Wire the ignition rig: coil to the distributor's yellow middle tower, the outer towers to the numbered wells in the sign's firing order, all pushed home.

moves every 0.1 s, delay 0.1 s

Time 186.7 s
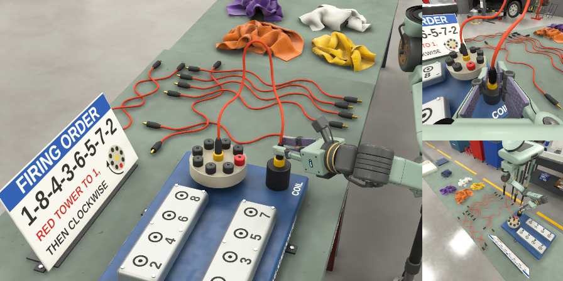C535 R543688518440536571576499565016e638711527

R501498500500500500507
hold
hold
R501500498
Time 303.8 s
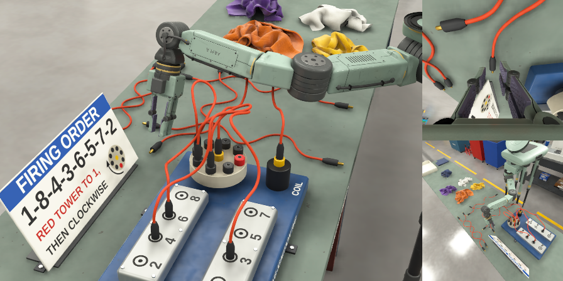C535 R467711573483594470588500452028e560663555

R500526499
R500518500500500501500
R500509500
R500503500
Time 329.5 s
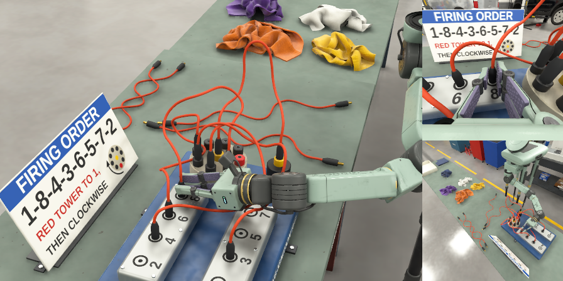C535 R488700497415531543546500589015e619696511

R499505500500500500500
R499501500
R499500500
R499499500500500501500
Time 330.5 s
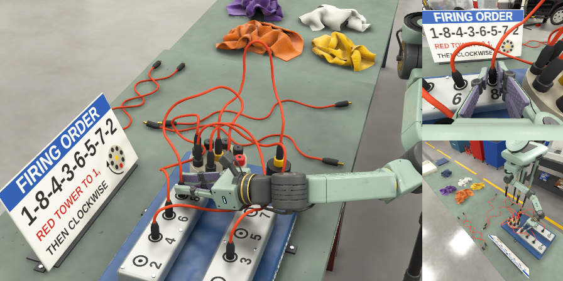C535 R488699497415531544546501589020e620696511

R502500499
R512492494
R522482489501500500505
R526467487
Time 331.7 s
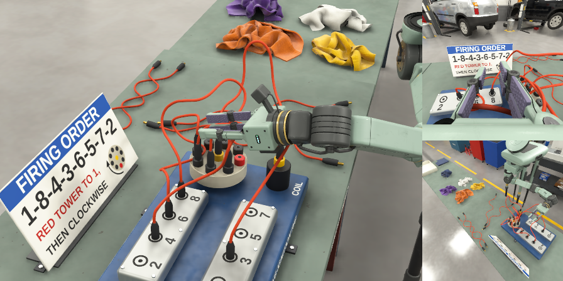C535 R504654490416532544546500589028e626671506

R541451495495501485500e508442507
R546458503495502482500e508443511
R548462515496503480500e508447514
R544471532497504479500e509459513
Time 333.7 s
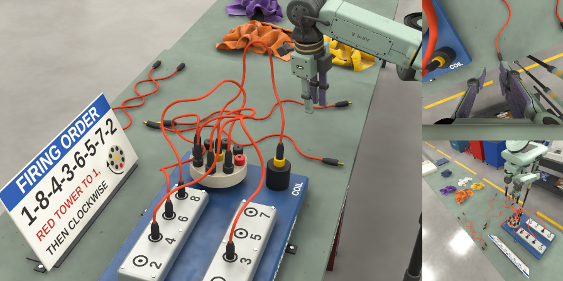C535 R565681549520598500559488580028e634638511

R523552513486485492500e491502500
R516547510490489494500e489503500
R511543508494492496500e489504500
R507535505497495498500
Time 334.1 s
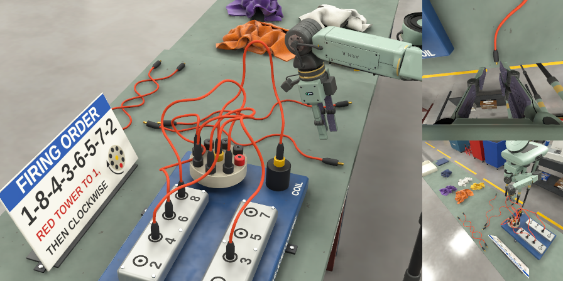C535 R574703554531594487542499591028e630639512

R503525502499498499500
R501514500
hold
hold
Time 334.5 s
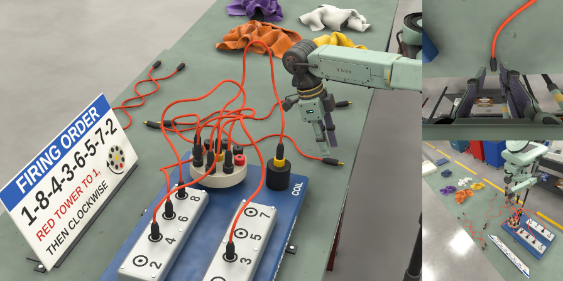C535 R575712555533593486539500592028e628641511

hold
R500510500500497501500
R501520500500494501500
R501523500
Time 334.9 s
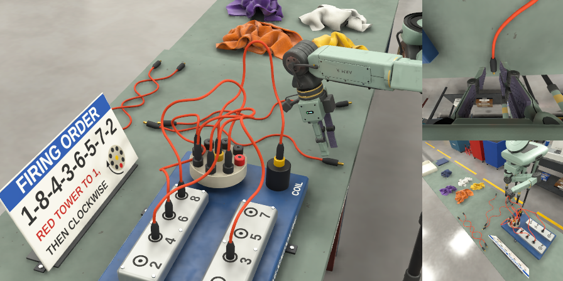C535 R575713555532594487538500593028e628642511

R500519501
R500510501
R500504500
R499504499500500501472
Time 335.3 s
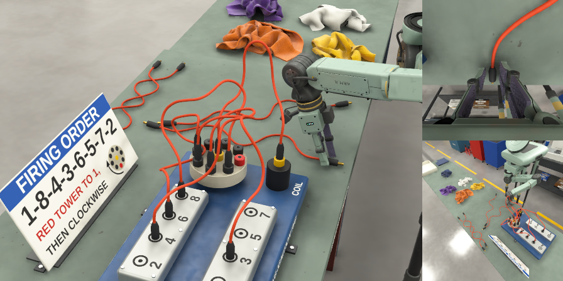C535 R576720555533594488534500594028e627645510

hold
hold
hold
R499503498
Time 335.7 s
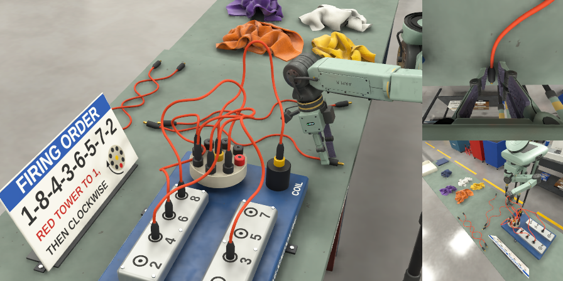C535 R576720555532594489534499594016e628645510

hold
hold
hold
hold
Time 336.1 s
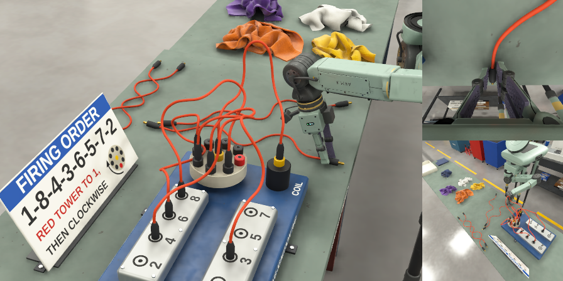C535 R576720555532594489534499594015e628645510

hold
R499488497
R499474498
R499466500
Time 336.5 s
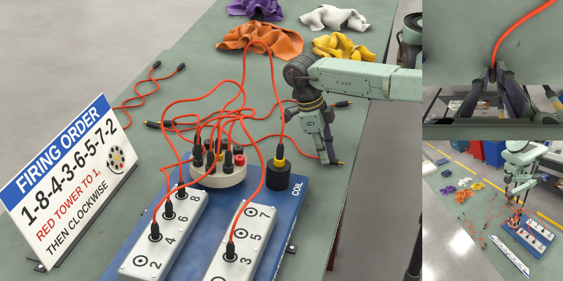C535 R576719555532594489534500594015e628644510

R497468503501500501500
R488471511503502507500
R477473521505503514500
R466475532508504520500
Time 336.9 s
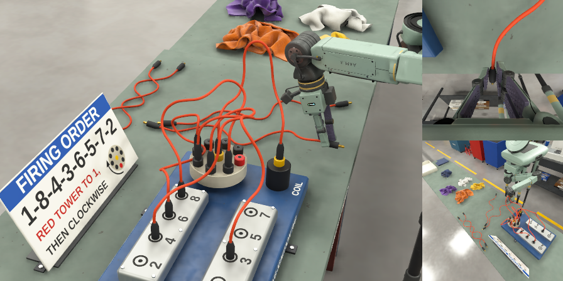C535 R573705557527596490535500594015e631639512

R458475540511505525500
R453477542512505528500
R451478541512503529500
R448478538511500531500
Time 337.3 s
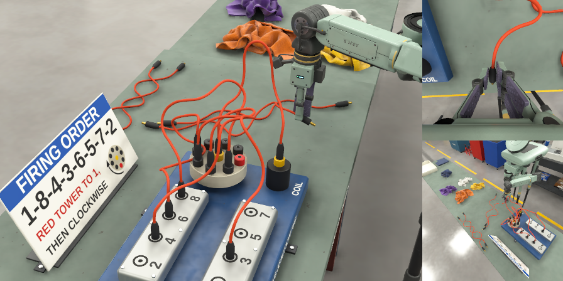C535 R554694574489599504541501591015e627641511

R445479535510496532500
R442480528507491533500
R442481522504486534500e481494506
R449484511500482531500e476491509
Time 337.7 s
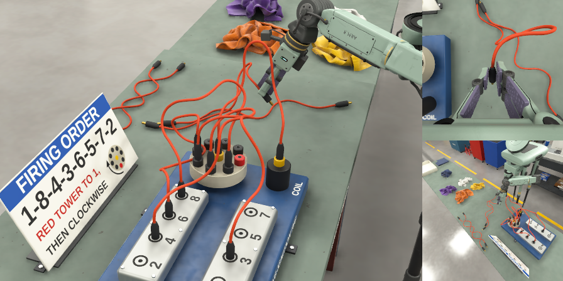C535 R531685587447584511531508595015e621642512

R456486502499479527500e466502509
R466488491499474523500e464503511
R475490480500470520500e466499513
R486491471500468516500e467506512
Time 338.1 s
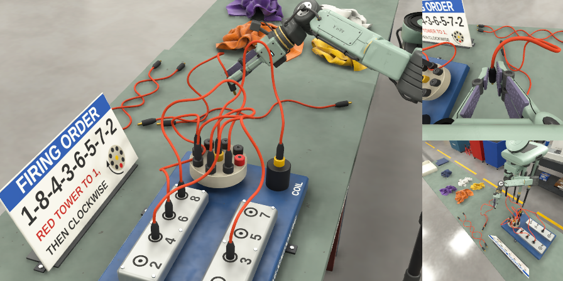C535 R514679586421560487495515599015e607641517

R494493465501466513500e469507512
R499496459502464512500e475499513
R502497456501464511500e481487516
R503498456500467510500e484489514
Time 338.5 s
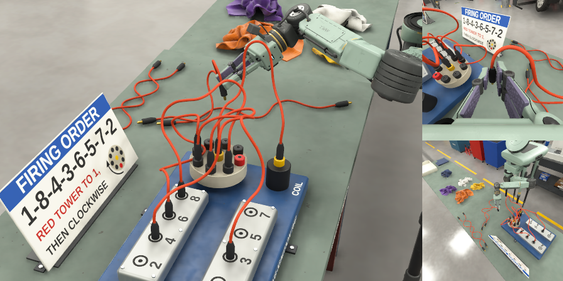C535 R512677572426546451449507585015e598641522

R500499458499470509500e484496511
R496503462499478507500e489502506
R492506466498485506500
R486509467497492504500
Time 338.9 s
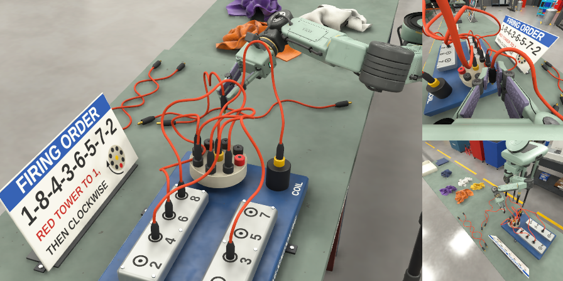C535 R512677557442539428422501563015e594640524

R481511468497497502500
R481510472
R486507478
R492503488500500501500
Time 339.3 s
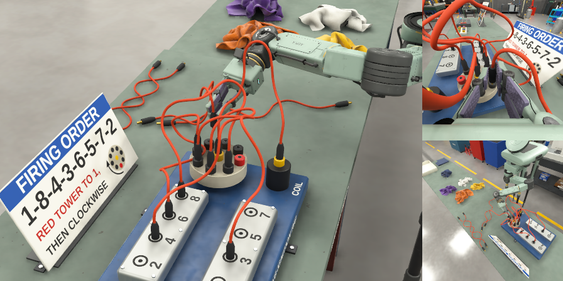C535 R504681543447534423418500557015e595643522

hold
hold
hold
hold
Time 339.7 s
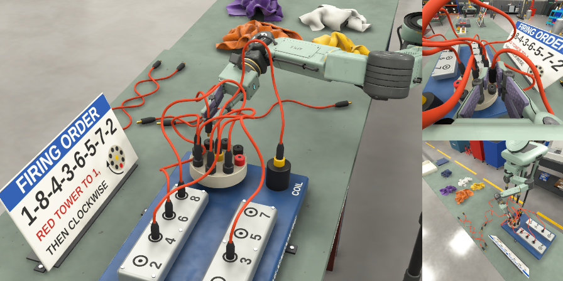C535 R503681541446534423418499557015e595643522

hold
R500505500499500501500
R501509501499500502500
R500510501499500502500
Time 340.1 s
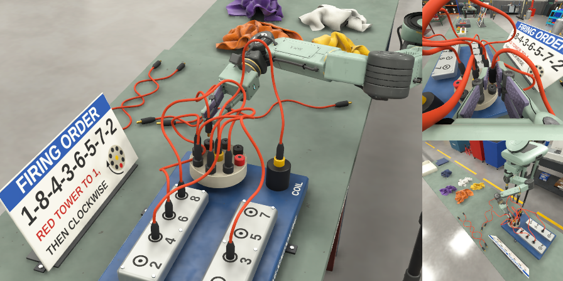C535 R503682541446533423418499557015e595644522

R500508500
R500507500
R500506500
R500505500
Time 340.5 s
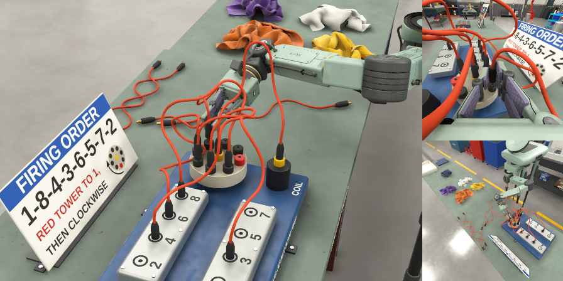C535 R503685541445531422418498557015e594646522

hold
hold
hold
R499507500
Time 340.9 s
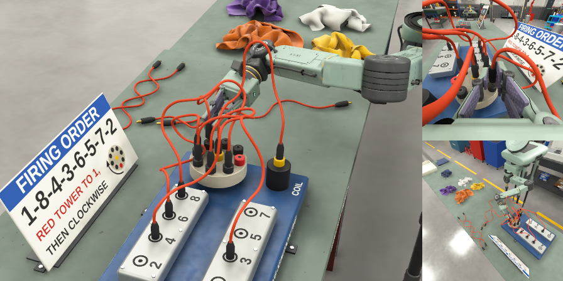C535 R503685541445530422418498557015e594646522

R499509500
R499507500
hold
hold
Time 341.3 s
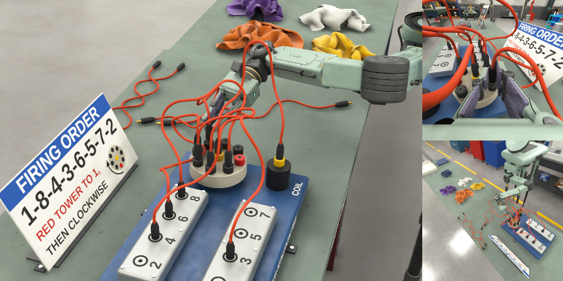C535 R503686541445530422418498557015e593646522

hold
hold
R499511499503501497500
R500518498504501496500
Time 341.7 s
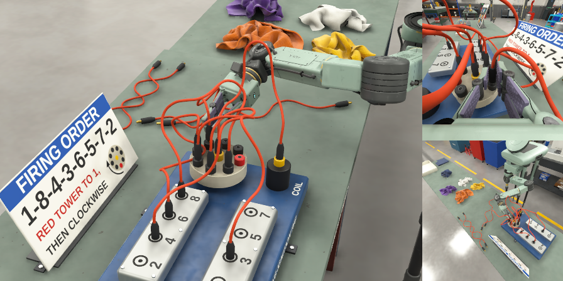C535 R503687541446531422418498557015e593647522

R500522498505500495500
R500527498505500494500
R500528498505500493500e500502500
R500525498e500498501
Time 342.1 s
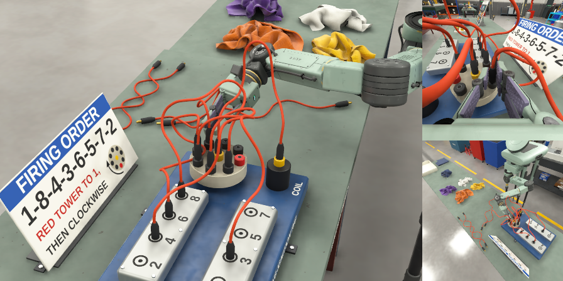C535 R503689541445532423418498557015e593648522

Re500502500
R500524498
R500517499503500496500e500496501
R499509499502500498500e500492503
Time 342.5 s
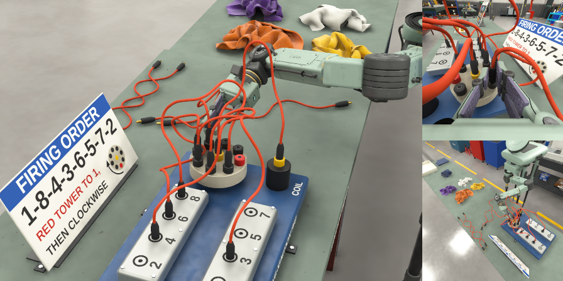C535 R503689541445531423418498557015e593644523

R499504500501500499500
R499500500500500500500
R499499500
hold
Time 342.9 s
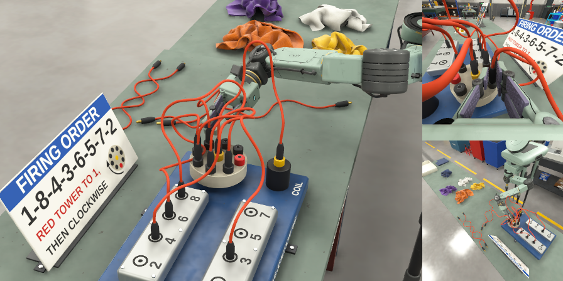C535 R503689541445531422418499557015e593642524

hold
R499499500500500501510
R499499500500500501508
hold
hold
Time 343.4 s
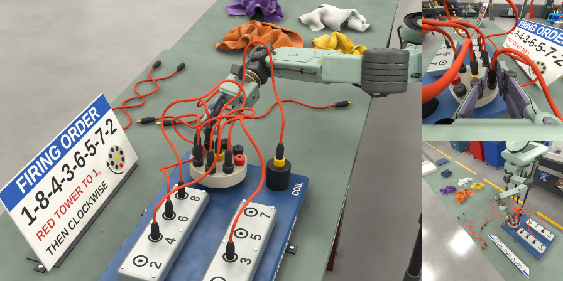C535 R503688541445531422418498557023e593642524

R505498506
R512492516
R517487525500501499505
R518486528501503498500
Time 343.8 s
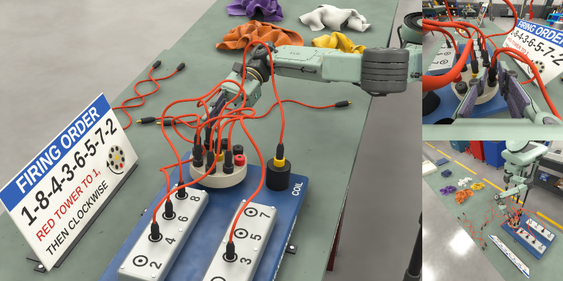C535 R506686545445531423418498558023e593641525

R518486534503508496500
R520486542506514492500
R523485553507520488500
R525484559507524485500e511499494
